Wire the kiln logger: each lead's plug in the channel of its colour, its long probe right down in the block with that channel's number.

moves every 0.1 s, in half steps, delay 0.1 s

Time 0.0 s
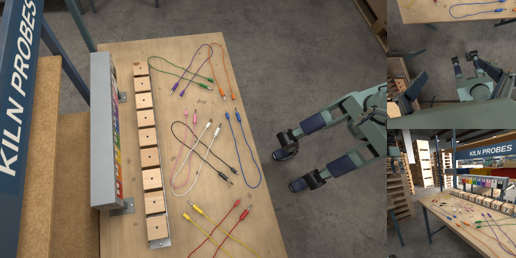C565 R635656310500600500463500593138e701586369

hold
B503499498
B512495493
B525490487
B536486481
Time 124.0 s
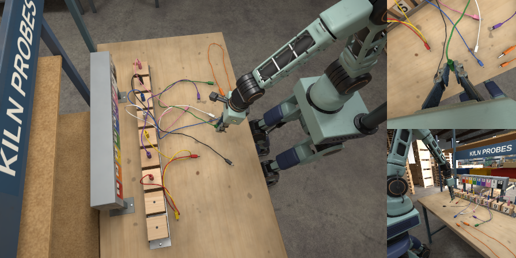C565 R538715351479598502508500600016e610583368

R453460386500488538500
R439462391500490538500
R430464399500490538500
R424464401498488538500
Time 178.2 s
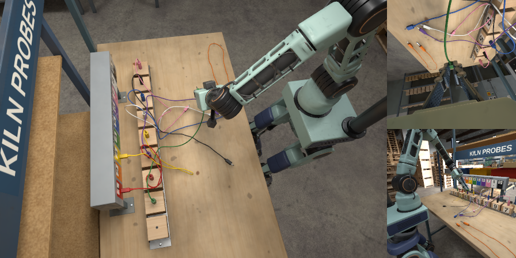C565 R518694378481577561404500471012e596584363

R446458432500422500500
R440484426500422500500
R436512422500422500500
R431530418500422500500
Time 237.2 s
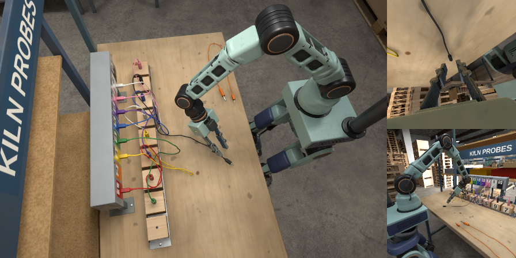C565 R540733337551576460561500579030e559611371

hold
hold
hold
hold
R510508490
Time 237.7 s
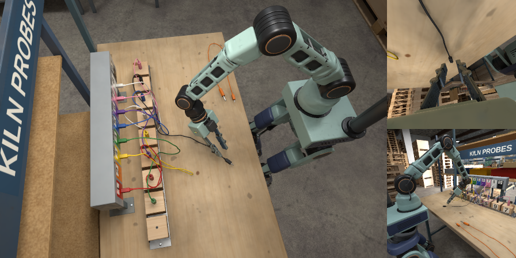C565 R540734337551577460562500579030e558612371

R521516481500498500500
R531528473
R531536471
R525538477
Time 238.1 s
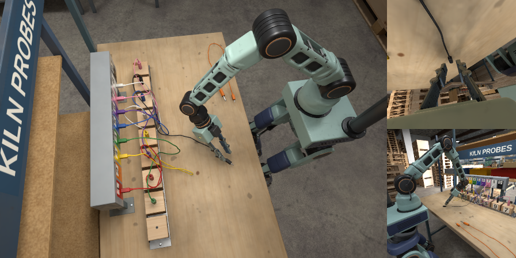C565 R545739333551577461561500579030e558612369

R514534488
R506524496
R502514500
R500506500
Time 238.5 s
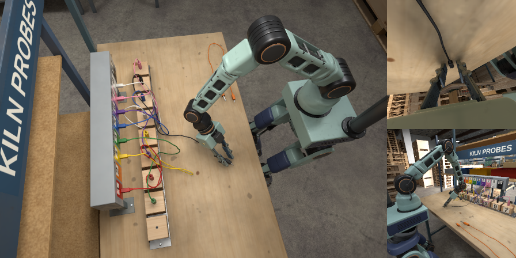C565 R548745330551577461561500579030e555616368

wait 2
R500504500500500500490
R500504500500500500490
R500504500500500500490
R498504500500500502475
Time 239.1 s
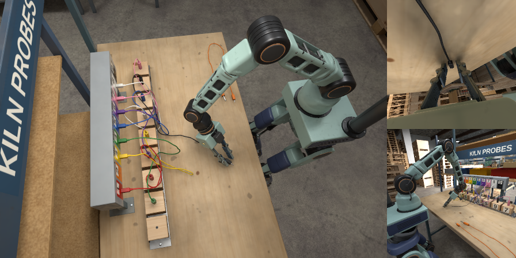C565 R548745330551576461561500579025e555616368

hold
hold
hold
hold
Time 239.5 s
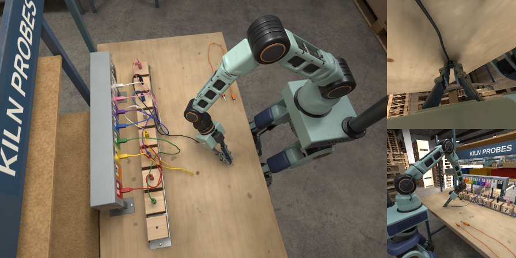C565 R548745330551576461561500579012e555616368

hold
hold
R498490498
R498474498
R500448500
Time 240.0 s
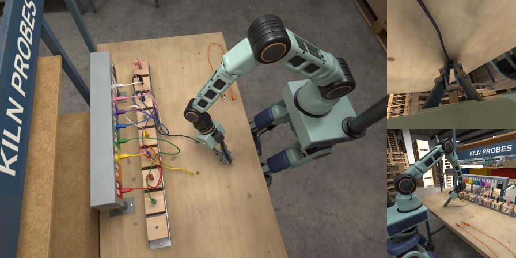C565 R548744330551577461561501579012e556616368

R500428502
R492410510500506498500
R485402518500516498500
R469404535500528498500
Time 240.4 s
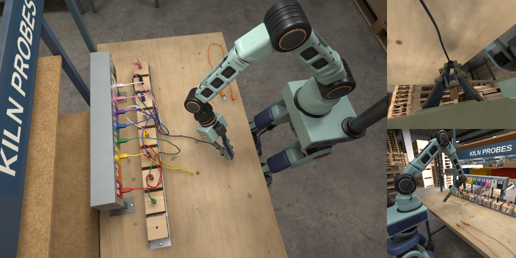C565 R546727331549577459564501577012e564606369

R457410549500542498500
R446416562500554498500
R438420572500562498500
R432422574500566500500
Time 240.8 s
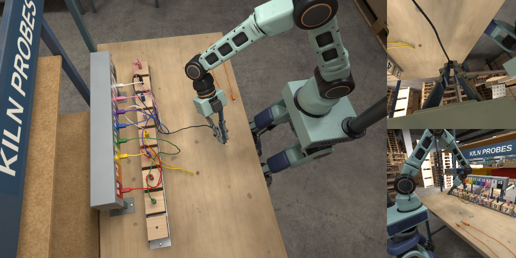C565 R536708343533577445586500551012e576595377

R434424572498566500500
R434422574500566500500
R434424574500566500500
R432434572500566500500
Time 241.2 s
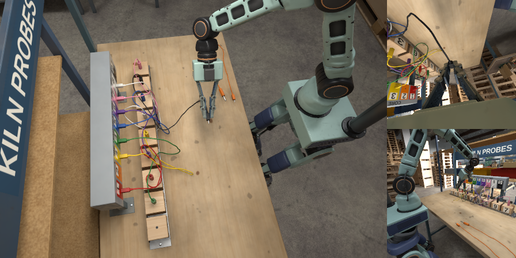C565 R522691359502577436600500503012e587587383

R430446572500564500500
R426466576500566502500
R424490580502568502500
R422512582502566500500
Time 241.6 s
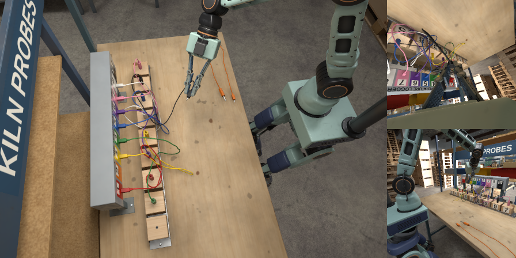C565 R506681375471576442589500455012e595584384

R417526585500568500500
R415534585502568502500
R416534583502568502500
R414534575502564500500
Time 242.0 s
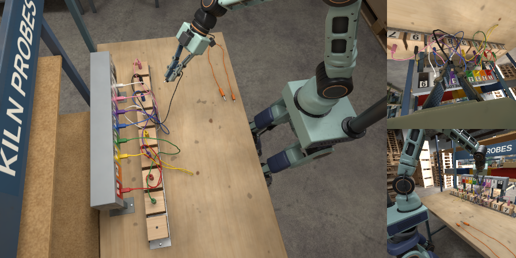C565 R488686394447576463556499417012e592585385

R410534567502556500500
R401536547502544500500
R399534525502532502500
R400532505504518502500
